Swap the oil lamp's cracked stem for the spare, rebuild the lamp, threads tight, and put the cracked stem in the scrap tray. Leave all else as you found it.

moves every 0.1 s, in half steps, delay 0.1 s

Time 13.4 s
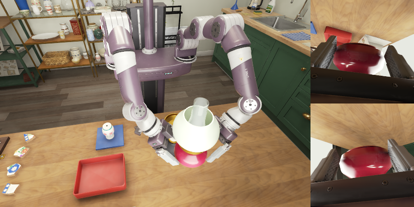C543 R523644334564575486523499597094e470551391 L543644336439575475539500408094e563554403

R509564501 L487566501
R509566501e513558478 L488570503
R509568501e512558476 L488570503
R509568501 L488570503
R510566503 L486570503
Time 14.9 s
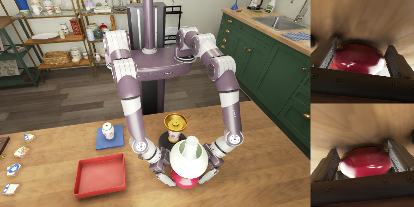C543 R523685334564575485524500597094e472585381 L543685335440575474539499408094e565590395

hold
hold
R506504500 L493504503
R503504501 L495504504
R498504501 L500504504
R492502501 L504504505
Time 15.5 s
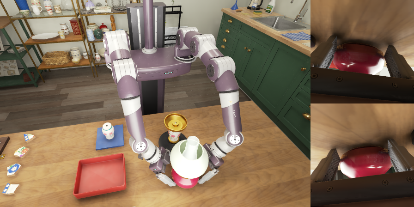C543 R523685334565575484524500597094e472586381 L543685335439575474539500408094e565591395

R486502503 L512502508
R480498504 L517498510
R471480508 L528482515
R464460512 L534464519
R460442514 L531450524
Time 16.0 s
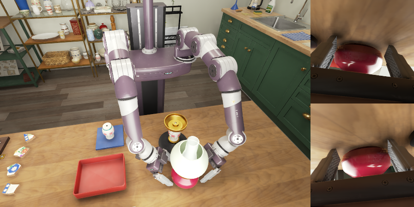C543 R519684334565574485523500597094e470584381 L546685337438574474538500408094e568590396

R459440517503504501495 L525450531499500503500
R463440520517520506500 L513454538496502510500
R467442524535538512495 L501460545492502518495
R473442528544552517500 L491464551492502523500
R477442533547560520494 L484466556493502525500
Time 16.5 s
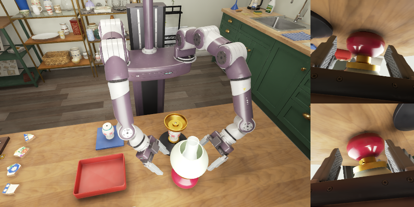C543 R510670338560578485537490592084e465566384 L551673345433569472538499407089e574578400

R477442533547564520500 L481468560491502525500
R475442534543566521495 L481468560490502523496
R475442534539568521500 L483468559490502523500
R475444534535570522494 L482468557493504525500
R481446534531572524500 L482468557493504525500
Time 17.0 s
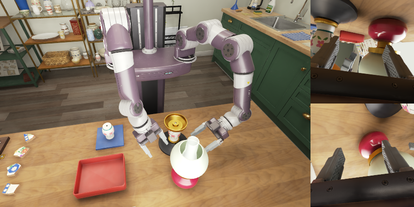C543 R503655347538592490583471548073e469545391 L547665360420551468537499407085e579573405

R488450535527574524495 L483468559490502523494
R500460537525578518500 L483466559490502523500
R512466536520582513496 L485466558490502523500
R523476536517586510500 L485470554492502523500
R534482536516588508495 L487474546493502520500
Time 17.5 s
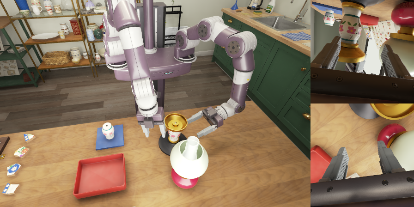C543 R502644356516599495596483477058e474535400 L543656375411530465536499407079e585573410

R541486537513590506500 L490484528496502512500
R544488538511590506495 L496494510
R544490538509590505500
R543490537509590505493
R544490538507590506500
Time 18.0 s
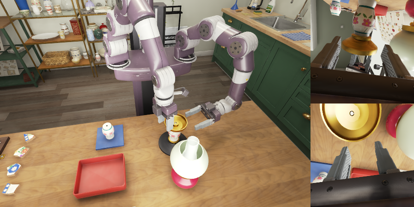C543 R513640365506600497550494414048e482533407 L541653381409521465535500406079e587574412

R543490537505586507500
R534492531504572505500
R525494524503554503500
R512496513501530502500
hold
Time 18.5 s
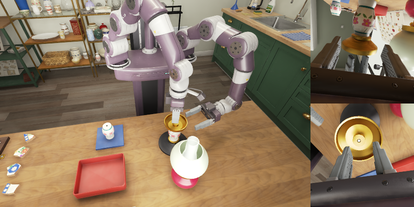C543 R523638373500600500484500401041e489534411 L542653381408521466535500406079e587574412

R499498503
hold
L494498502500500500495
R496498502 L479500496
R496500502500502500500 L462504487
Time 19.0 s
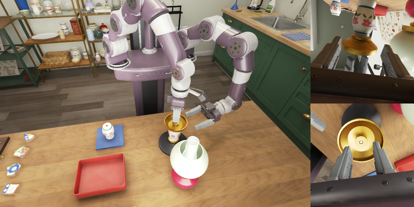C543 R524638374499600500480500402041e489534411 L541653381408521466535500406074e587574412

R496510502502514499500 L450506484499500498500
R497520503501528497500 L448506482
R498526505499536498500 L453506485
R498526505499538498500 L459506489
R500526504499532498500 L463506489
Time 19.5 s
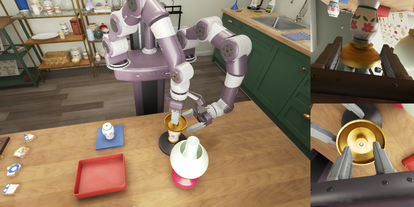C543 R524642374500600500463500407041e490535410 L530655376409522466535499406074e578575407

R500526504500524500500 L465506488
R499528503500512500500 L466506490
R496528502 L468504491
R496516502 L481502495
hold
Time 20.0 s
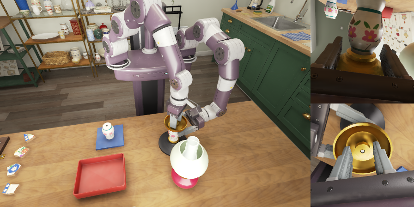C543 R524650375500600500447500415041e492540408 L521657373409521466535499406074e571577403

R499498503
hold
R498498501500500500478 L498498501500500500477
R498498501
hold
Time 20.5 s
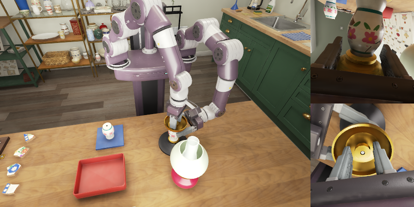C543 R524650375500600500447500415030e493540407 L521657373409521466535499406074e570577403

hold
hold
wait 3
R499498503499450498500
R499498503499402498500
R499498503500380500500
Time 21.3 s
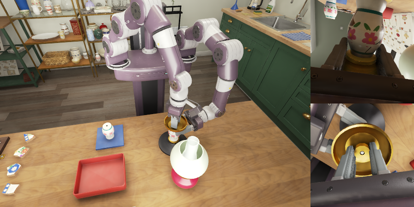C543 R524650374501600500468500405029e492540408 L521657373409522466535500406055e570577403

R499498503500378500500
R499498503502378499500
R499498503502378499500
R499498503500378500500
R499496503500378500500
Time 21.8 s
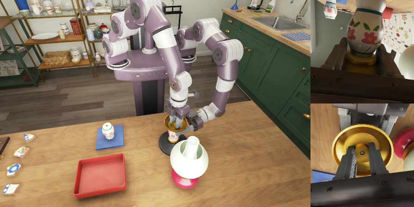C543 R524650375500600501570500429027e492540408 L520657373409522466535500406055e570577403

R499496503500378500500
R499496503500378500500
R499496503500378500500
R499496503500378500500
R499496503500380500500
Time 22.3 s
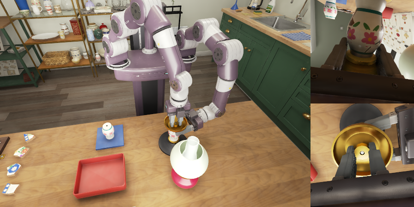C543 R524650375500600500595500532027e492540408 L520657373409522466535499406055e570577403

R499496503500378500500
R499496503500378500500
R499496503500378500500
R499496503500378500500
R499496503500378500500
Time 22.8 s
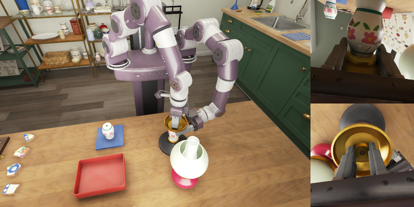C543 R524650375500600500514500599027e492540408 L520657373409522466535499406055e570577403

R499494503500378500500
R499494503500378500500
R499494503500378500500
R499494503500378500500
R499494503500378500500
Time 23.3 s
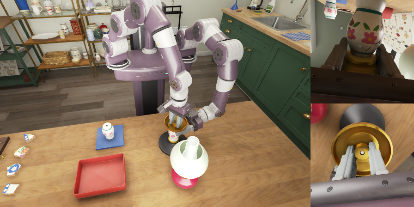C543 R524650374500600500418500557027e492540408 L520657373409522466535499406055e570577403

R499494503500378500500
R499494503500378500500
R499494503500388500500
R499494503500428500500
R499494503500472500500
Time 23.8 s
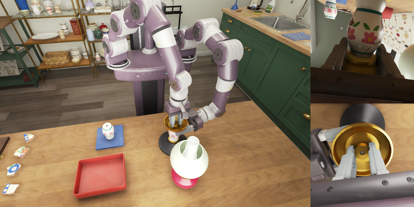C543 R524650374501600500409500458027e492540408 L520657373409522466535499406055e570577403

hold
hold
R499498503
hold
hold
L499498503
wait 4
R499498503500500500514
R499496503500506500500
R499494503500518500500
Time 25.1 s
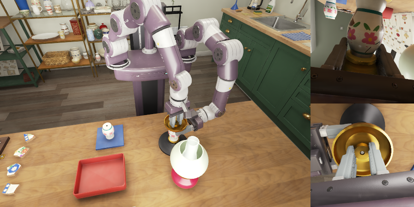C543 R524650374501600500412500453032e492540408 L520657373409522466535499406055e570577403

R496496502500556500500
R496498502500596500500
R498498501500616500500
R499498503500620500500
R499498503500620500500
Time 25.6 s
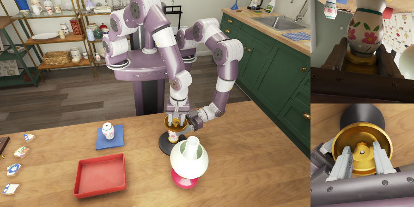C543 R524650375500600500401500511041e492540408 L521657373409522466535499406055e570577403

R498498501500618500500
R498498501500618500500
R498498501500620500500
R497498503500620500500
R497500503500620500500
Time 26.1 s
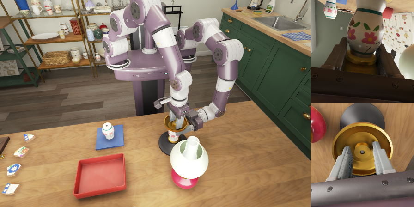C543 R524650374500600500464500593041e492540408 L521657373409522466535499406055e570577403

R497500503500620500500
R498498501500620500500
R498498501500620500500
R498498501500618500500
R499498503500618500500
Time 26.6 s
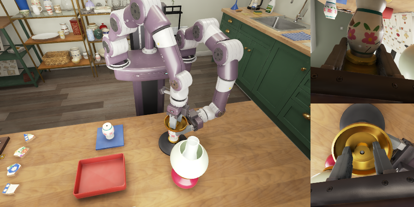C543 R524650375500600500566500575041e492541408 L521657373409522466535499406055e570577403

R499498503500620500500
R499498503500620500500
R498498501500620500500
R496498502500618500500
R497500503500618500500
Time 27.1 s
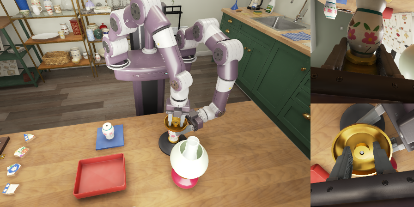C543 R524650375500600501597500477041e492541408 L521657373409522466535499406055e570577403

R499500503500620500500
R498500501500620500500
R496498502500618500500
R497498503498618501500
R499498503498620501500
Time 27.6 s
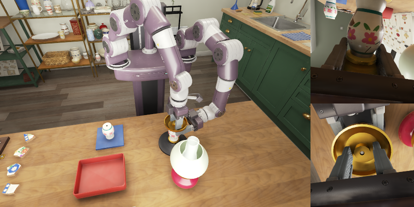C543 R524650374501600501525501403041e492541408 L521657373409522466535499406055e570577403

R498498501500614500478
R498498501500578500500
R499498503500530500500
R499498503500462500500
R499498503500408500500
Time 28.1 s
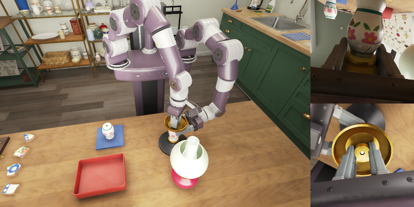C543 R524650374501600501450501414027e492541408 L520657373409522466535499406055e570577403

R499498503499382498500
R499498503499378498500
R499498503500378500500
R499498503500378500500
R499498503500378500500
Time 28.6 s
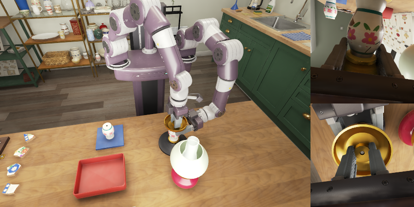C543 R524650375500600501544500410027e492541408 L520657373409522466535499406055e570577403

R499498503500378500500
R499498503500378500500
R498496501500378500500
R498496501500380500500
R498496501500380500500
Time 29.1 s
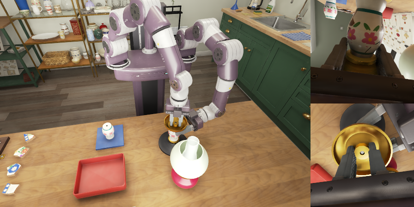C543 R524650375500600500600500499027e492541409 L520657373409522466535499406055e570577403

R498496501500378500500
R499496503500378500500
R499496503500378500500
R499496503500378500500
R499496503500378500500
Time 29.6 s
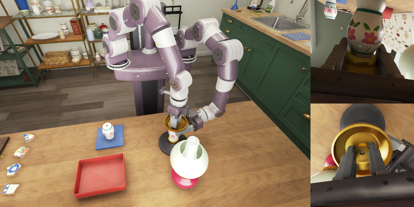C543 R524650375500600500546500589027e492541409 L520657373409522466535499406055e570577403

R499496503500378500500
R499496503500378500500
R499494503500378500500
R499494503500378500500
R499494503500378500500
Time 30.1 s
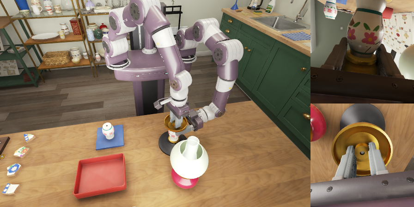C543 R524650374500600500441500581027e491541409 L520657373409522466535499406055e570577403

R499494503500378500500
R499494503500378500500
R499494503500378500500
R499494503500386500500
R499494503500428500500
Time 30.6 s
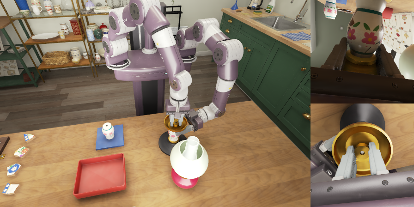C543 R524650374501600500401501483027e491541409 L520657373409522466535499406055e570577403

R499494503500472500500
hold
hold
R499498503
hold
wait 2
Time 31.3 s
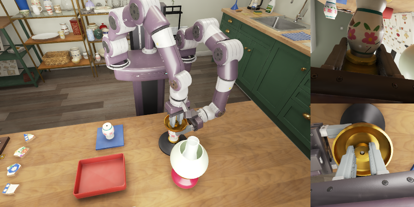C543 R524650374501600500412501453027e491541409 L520657373409522466535499406055e570577403

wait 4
R499498503500500500514
R499496503500506500500
R499494503500518500500
R496496502500556500500
R496498502500596500500
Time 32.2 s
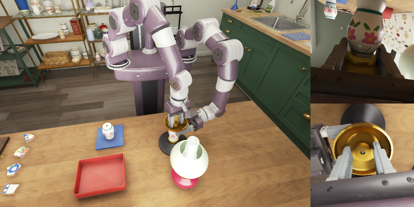C543 R524649375501600500409501458041e491541409 L521657373409522466535499406055e570577403

R496498502500616500500
R499498503500620500500
R499498503500620500500
R498498501500618500500
R498498501500618500500
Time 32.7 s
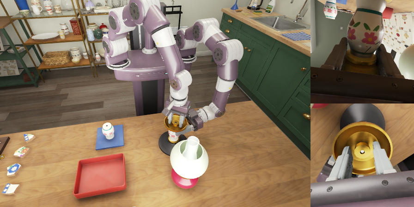C543 R524649375501600500415501552041e491541409 L521657373409522466535499406055e570577403

R496500502500620500500
R497500503500620500500
R499498503500620500500
R499498503500620500500
R498498501500620500500
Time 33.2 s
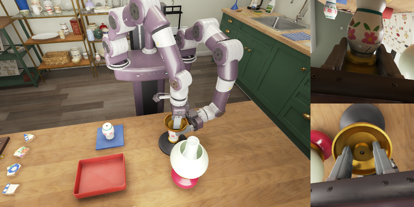C543 R524649375500600500507500600041e491541409 L521657373409522466535499406055e570577403

R496498502500618500500
R496500502500618500500
R499500503500620500500
R499498503500620500500
R499498503500620500500
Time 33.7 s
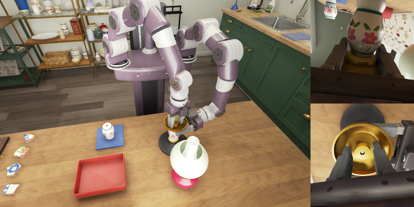C543 R524650375499600500591500541041e491541409 L521657373409522466535499406055e570577403

R498498501500620500500
R498498501499620498500
R499498503499620498500
R497498503500618500500
R496500502500618500500
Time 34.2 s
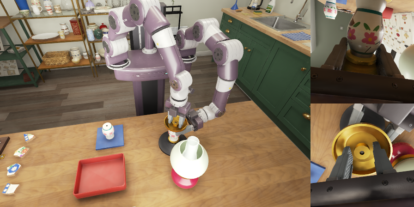C543 R524650375500600501578500438041e491541409 L521657373409522466535499406055e570577403

R498500501500620500500
R499498503500620500500
R499498503500618500500
R498498501498612501478
R498500501498578501500
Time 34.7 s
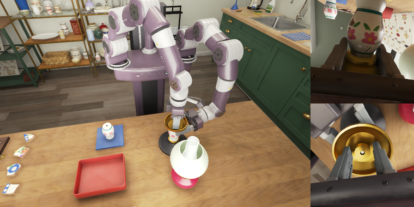C543 R524650375501600501482501402041e491541409 L521657373409522466535499406055e570577403

R499498503500530500500
R497498503500462500500
R497498503500408500500
R497498503500382500500
R497498503500378500490
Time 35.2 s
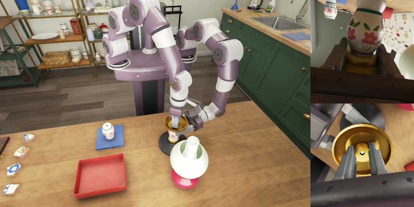C543 R524650374500600500479501402027e491541409 L521657373409522466535499406055e570577403

R497498503500378500500
R497498503500378500500
R496498502500380500500
R498496501500380500500
R498496501500378500500
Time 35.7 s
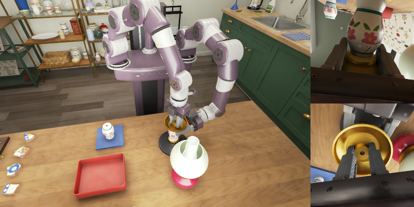C543 R524650375500600500578500437027e491541409 L521657373409522466535499406055e570577403

R498496501500378500500
R498496501500378500500
R498496501500378500500
R498496501500378500500
R498496501500378500500
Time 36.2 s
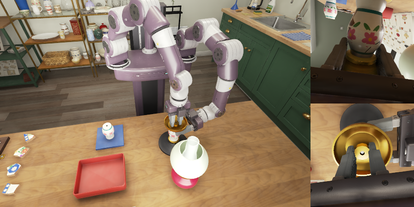C543 R524650375500600500591500542027e491541409 L520657373409522466535499406055e570577403

R498496501500378500500
R498496501500378500500
R499496503500378500500
R499494503500378500500
R499494503500378500500
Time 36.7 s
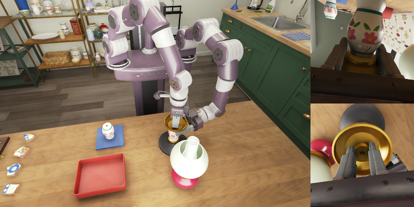C543 R524650375500600500503500600027e491541409 L520657373409522466535499406055e570577403

R499494503500378500500
R499494503500378500500
R499494503500378500500
R499494503500378500500
R499494503500378500500
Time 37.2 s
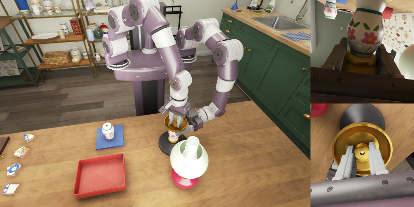C543 R524650374500600500412500547027e491541409 L520657373409522466535499406055e570577403

R499494503500378500500
R499494503500388500500
R499494503500428500500
R499494503500472500500
hold
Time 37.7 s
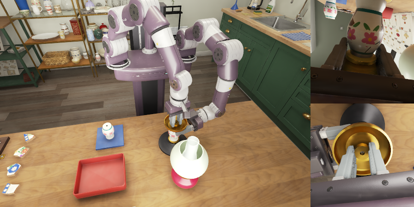C543 R524650374500600500411500455027e491541409 L520657373409522466535499406055e570577403

hold
R499498503
hold
hold
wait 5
R499498503500500500514
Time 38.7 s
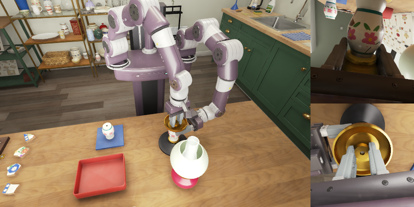C543 R524650374500600500412500453027e491541409 L520657373409522466535499406055e570577403

R499496503500506500500
R497494503500518500500
R497496503500556500500
R496498502500596500500
R498498501500616500500
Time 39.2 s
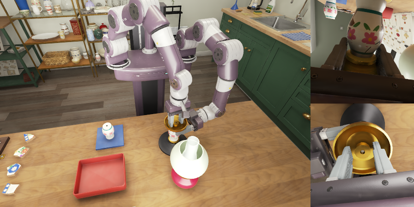C543 R524649375500600500405500470041e491541410 L521657373409522466535499406055e570577403

R498498501500620500500
R499498503500618500500
R497498503500618500500
R496498502500620500500
R498500501500620500500
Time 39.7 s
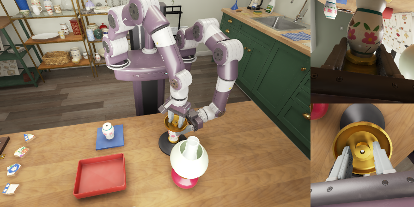C543 R524649375500600500428500569041e491541410 L521657373409522466535499406055e570577403

R498500501500620500500
R499498503500618500500
R499498503500618500500
R499498503500620500500
R496500502500620500500
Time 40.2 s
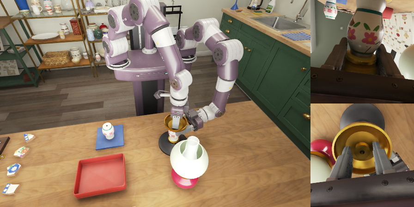C543 R524649375500600500527500596041e491541410 L521657373409522466535499406055e570577403

R496498502500620500500
R499498503500620500500
R499498503500618500500
R499500503500618500500
R498498501500620500500
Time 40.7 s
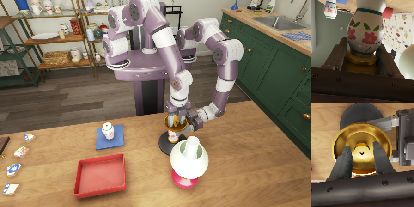C543 R524649375500600500598500520041e491542410 L521657373409522466535499406055e570577403

R498498501500620500500
R496498502500620500500
R497498503500620500500
R499498503499620498500
R499500503500618500500
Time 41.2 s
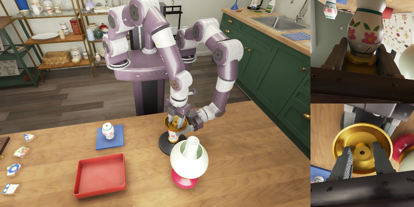C543 R524649375500600501563501422041e491542409 L521657373409522466535499406055e570577403

R498500501500618500500
R498498501498620501500
R498498501498612501478
R497498503500576500500
hold
